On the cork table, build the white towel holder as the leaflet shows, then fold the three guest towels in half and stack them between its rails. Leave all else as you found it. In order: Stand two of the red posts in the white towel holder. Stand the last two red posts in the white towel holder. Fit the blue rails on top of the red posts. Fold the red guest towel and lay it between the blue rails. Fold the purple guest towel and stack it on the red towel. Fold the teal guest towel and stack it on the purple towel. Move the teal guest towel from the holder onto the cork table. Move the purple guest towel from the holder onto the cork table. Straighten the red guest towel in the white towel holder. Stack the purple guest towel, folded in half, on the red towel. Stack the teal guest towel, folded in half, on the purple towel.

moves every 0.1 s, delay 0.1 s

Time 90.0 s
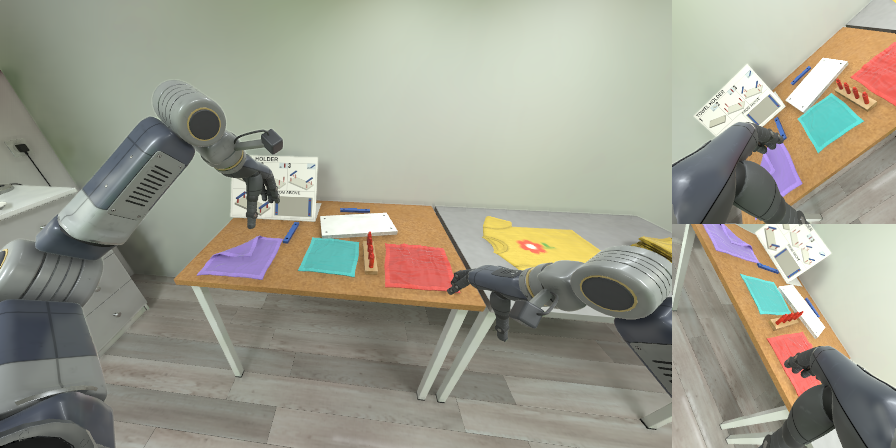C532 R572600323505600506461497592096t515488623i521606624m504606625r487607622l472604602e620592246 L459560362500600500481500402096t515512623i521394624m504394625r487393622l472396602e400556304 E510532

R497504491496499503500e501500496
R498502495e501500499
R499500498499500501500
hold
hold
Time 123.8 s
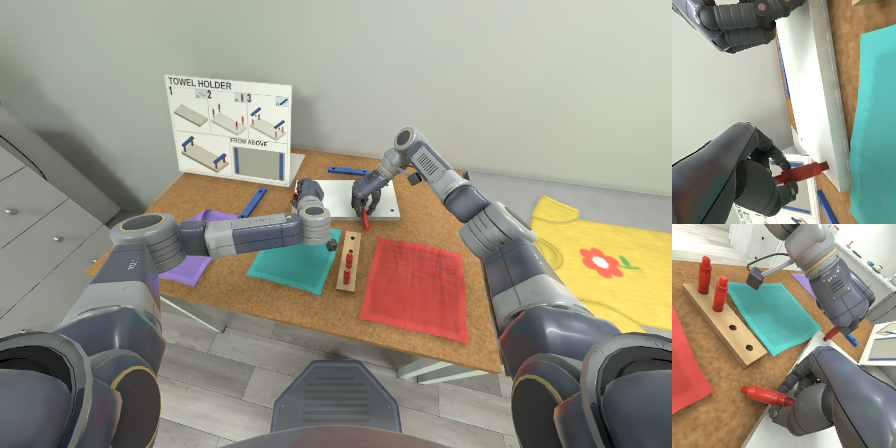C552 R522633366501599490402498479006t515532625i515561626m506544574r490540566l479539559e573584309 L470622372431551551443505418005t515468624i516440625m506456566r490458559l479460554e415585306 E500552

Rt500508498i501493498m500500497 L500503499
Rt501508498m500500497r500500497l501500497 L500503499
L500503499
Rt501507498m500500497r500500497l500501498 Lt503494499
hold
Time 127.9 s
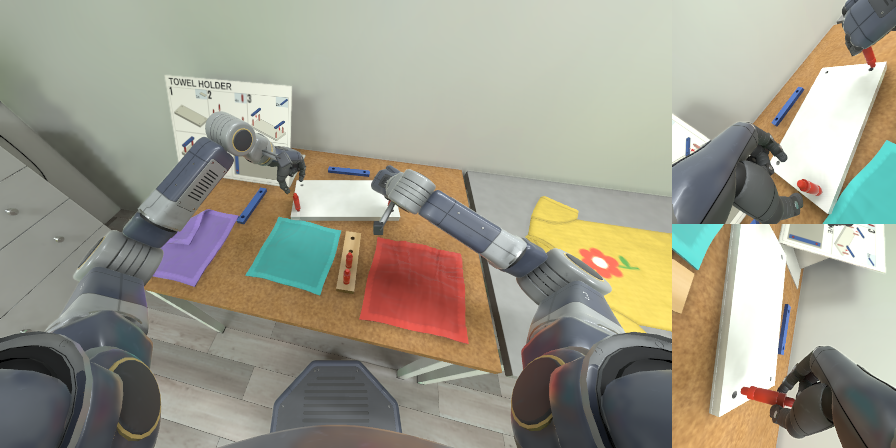C552 R543617371555572543435503576005t515532624i515560626m506544567r490541560l479540554e597593290 L470608372502600502443503418028t515483624i516424626m506456574r490460566l478461559e404588298 E500552

R505503501507507497500
R504506500504504498500
R502504500502502499500
R501501499 L500499499
hold
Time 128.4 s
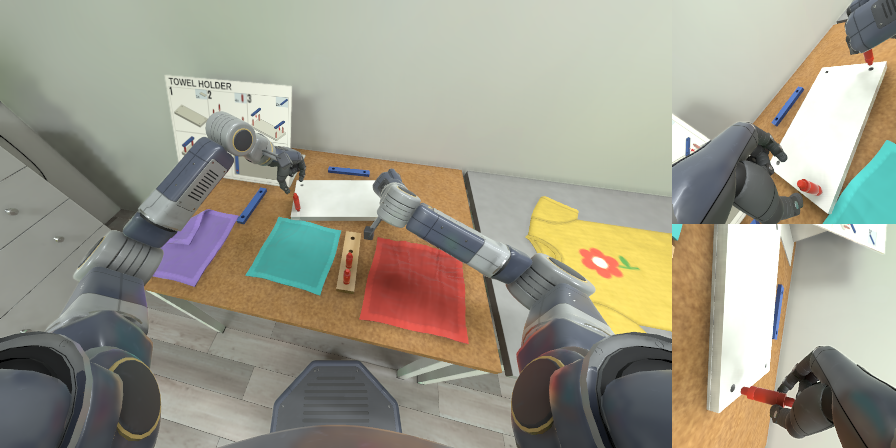C552 R545618371563564544445497583005t515532624i515560626m506544567r490541560l479540554e595597289 L470608372502600502443503418028t515483624i516424626m506456574r490460566l478461559e404588298 E500552

hold
R500504499e500498501
R500508499500500499500
R501507500
R500505500
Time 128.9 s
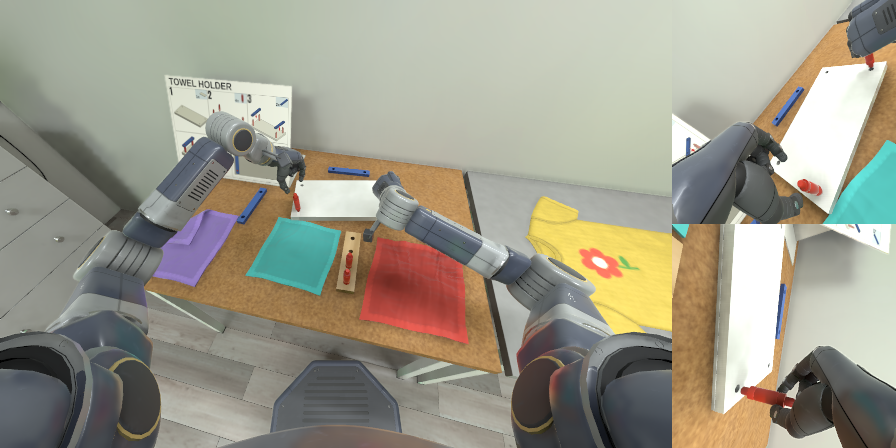C552 R545621371563564544445498583005t515532624i515560626m506544567r490541560l479540554e595597289 L470608372502600502443503418028t515483624i516424626m506456574r490460566l478461559e404588298 E500552

R500504499
R500503499
R501503499
R500503499
R500503499
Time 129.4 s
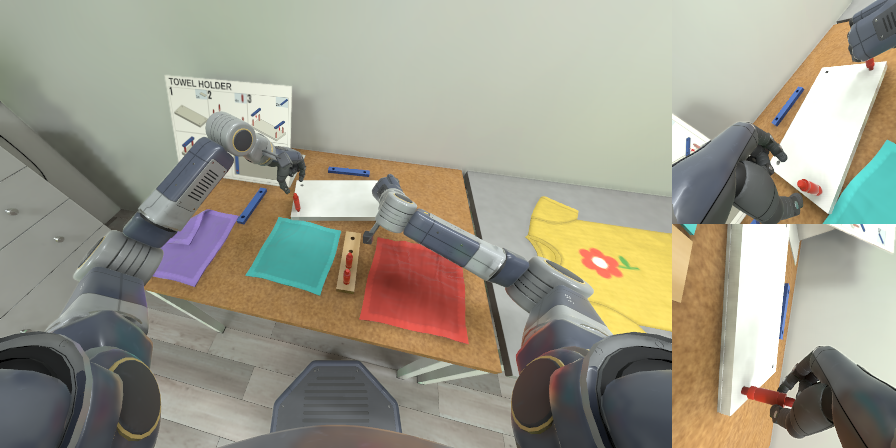C552 R545623372563564544445498583005t515532624i515560626m506544567r490541560l479540554e595598288 L470608372502600502443503418028t515483624i516424626m506456574r490460566l478461559e404588298 E500552

R500504499
hold
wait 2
Lt500501501i500498500m500500501
Lt500507501i501491501m499499511
Lt500517501i504480501m498486534
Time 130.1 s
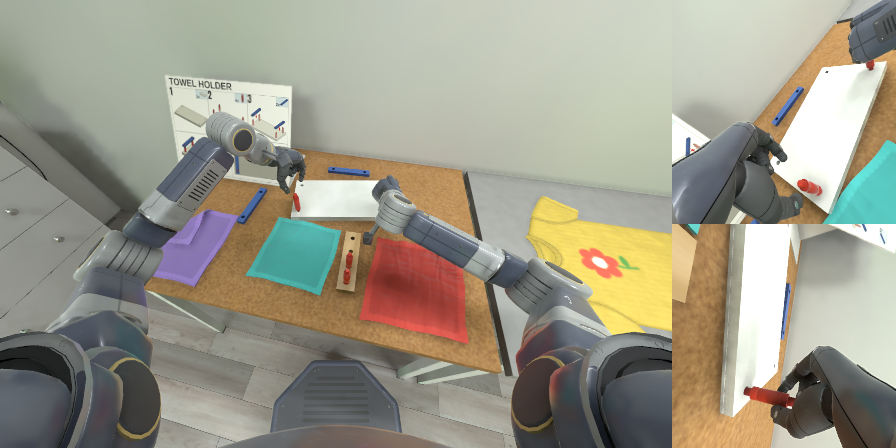C552 R545624372563564544445498583004t514533624i515560626m506544567r490541560l479540554e595598288 L470608372502600502443503418028t515483624i516424626m506457574r490460566l478461559e404588298 E500552

Rt503506499i501493498m500500499r500501499l500500499 Lt500524499i506478500m499463546
Lt500522498i506481498m501443537
Li505489497m502457516
Lm502474502
Li501497499m500488499
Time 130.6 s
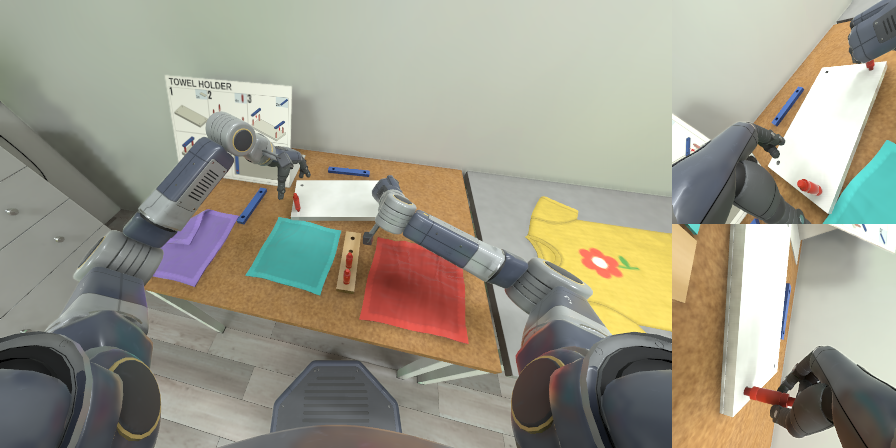C552 R545624372563564544445498583004t515533625i516560626m507544566r490542559l478540553e595598288 L470608372502600502443503418095t515511623i523397625m506405626r490460566l478461559e404588298 E500552

Lm500493500
Lm500497500
Ri501494498 Lt500496501i500501500m500502500
Rt501503499i500497499 L500500499t500485502i500510501m500511500
R500499499t500499500i500501500 L500501499t500484501i500511500m500512500
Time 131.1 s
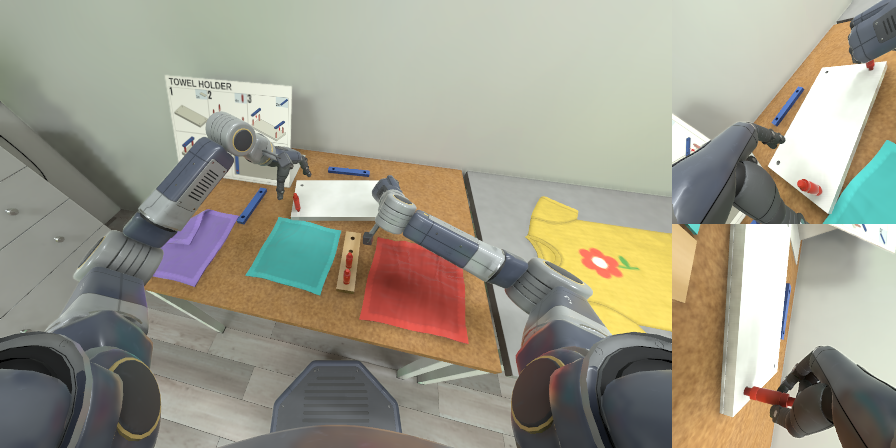C552 R545624372563564544445498583004t515532625i516560626m507544566r490542559l478540553e595598288 L470608372502600502443503418096t515511623i524396625m506394625r490460566l478461559e404588298 E500552

Rt500498500i500502500 Lt500487500i500508499m500512500
Rt500497500i500503500 L499501499t500490500i500508499m500512500
Rt500496500i499504500 L499501499t500486500i500512500m500512500
Rt500491500i499509500m500500502r500500502l500500502 L500501499t500485500i500513500m500512500
Rt500488500i499513500 L500501499t500488500i500512500m500512500
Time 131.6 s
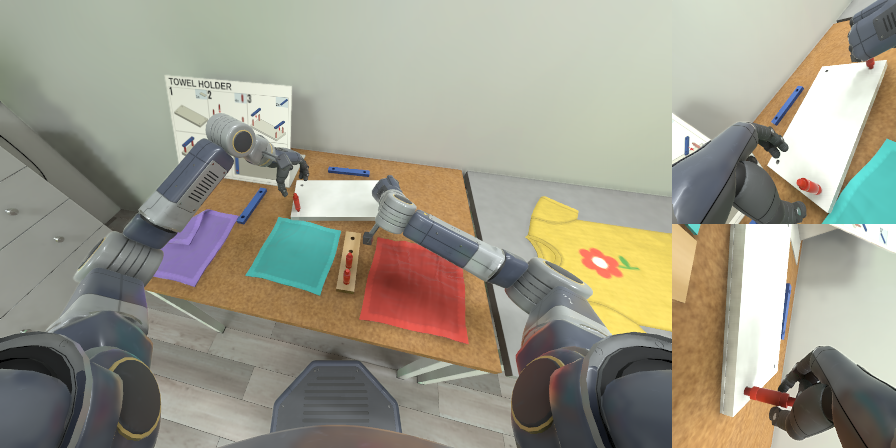C552 R545624372563564544445498583010t515529625i515563626m507544566r490542559l478540553e594598288 L469608372502600502443503418061t515489625i523414625m506414625r490460566l478461559e404588298 E500552

Ri500511500m500500502 L500501500t500491500i500512500m500512500
R496496496m500500502r500500502l500500502 L499501500t500501500i500501500m500501500e498498500
R492490493m500500506 L500501499t501489497i500506499m500506498r500500499l501500499
R491482493r500500502 Lt500497500i500505500m500505500r501500500l501500500
R494475495r500500502l500500502 L500501499t501490498i500507499m500507499r500500499l501500499
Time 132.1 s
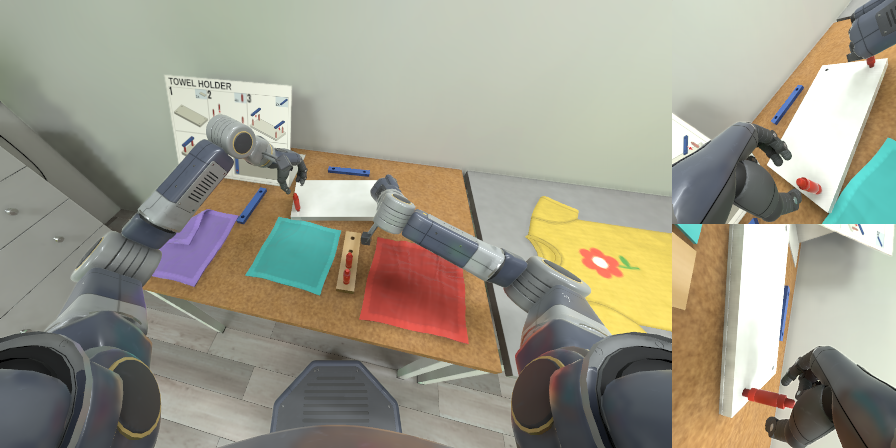C552 R544622370563564544445498583028t514518625i515576626m507544570r490542562l478540556e594598289 L469609373502600502443503418035t515477624i523426625m506426625r490460566l478461559e404588297 E500552

R499475498497500504500r500500502 L500502499501500500500t500504501i500499500m500499501r500500501l500500501
R503481501493500510500r500500502e505490503 Lt500497499i500502499m500502499
R505486502491500514500l501500501e506492500 L500501499t501486496i499508498m500508497r500500498l500500498
R505491502490500515500r500499501e505497498 Lt500502501i500498501m500500501r500500501l500501500
R504493502490500516500r500499501e504499498 L499501499i500498502m500498502r500500501l500500501
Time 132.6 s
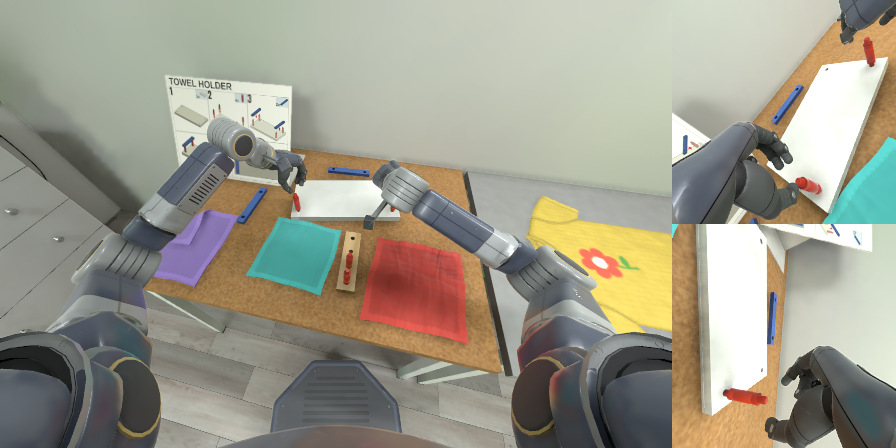C552 R543612370554575538445498583028t515517625i515577626m507544574r490541565l478540558e595594292 L469610373502600503443504418019t515468623i523434624m506434624r490460566l479461559e404589297 E500552

R504494502490500516500l500499501e505499497 L499501500m500496502r500500501
R505495502490499515500
R505495502490499515500 L500501499
R505495502490500516500
R505495502490500515500l501500500 L499501499500500499500
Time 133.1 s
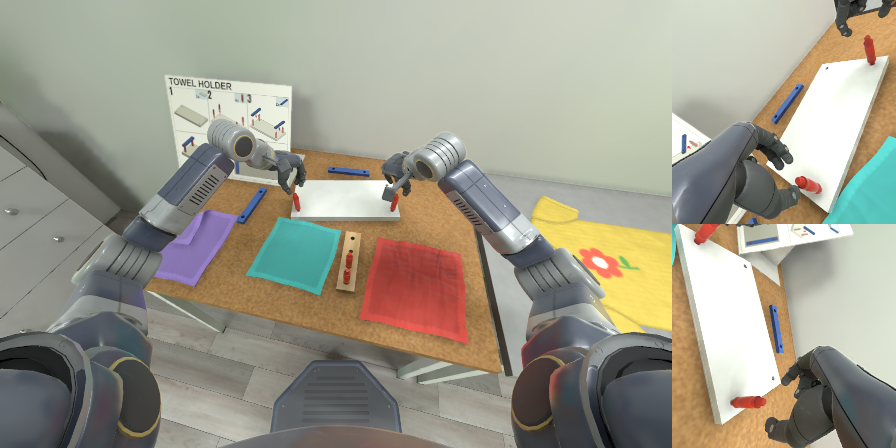C552 R544609371529593522445498583028t515517625i515577626m507544574r490540566l478539559e597593290 L469611373502600503443503418027t515474625i523432626m506432625r490460566l478461560e404589297 E500552

R505496502490500514500 L499501499
R504497502491500514500 L499501499
R503497501493500512500 L500501499
R503498501495500508500 L500502499501500500500
R502499500497500505500
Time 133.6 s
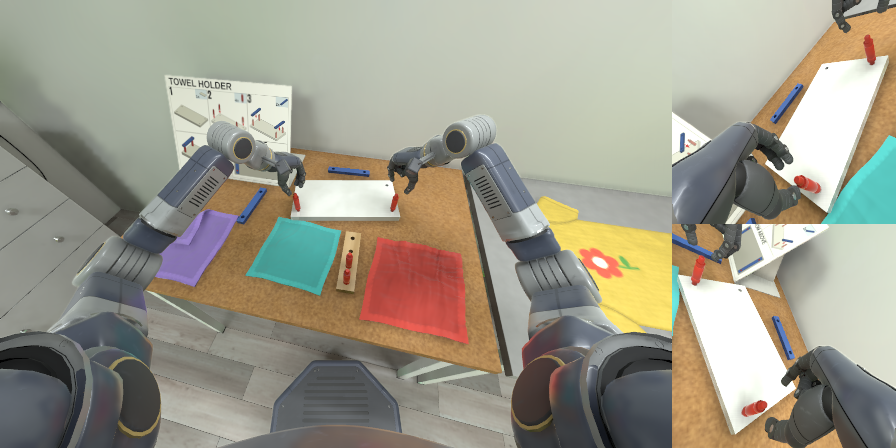C552 R545608371503600505445497584028t515517625i515577626m507544574r490540566l479539559e596593290 L469612373503600503443504418027t515474625i523432626m506432625r490460566l478461560e404590296 E500552

R500499499
R500499499500500500500
R500499499
hold
Rt500499500i500502500m500499502
Rt500491501i502511501m499501516
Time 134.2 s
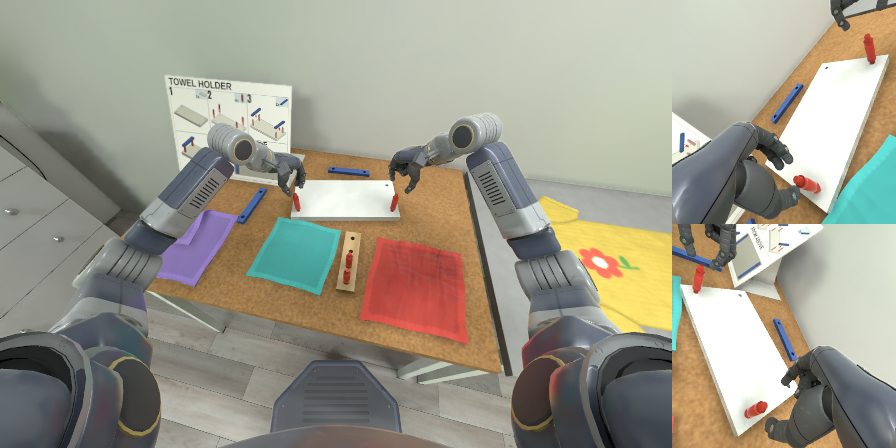C552 R546607372498600502445497584028t515517625i515577626m507544574r490540566l479539559e596593290 L469612373503600504443505418027t515474625i523432626m506432625r490460566l478461560e403590296 E500552

Rt500481501i504521501m498515537
Rt501475499i506521500m499547546
Rt501480497i506517497m501559532
Ri505509497m502541512
Rm501522501
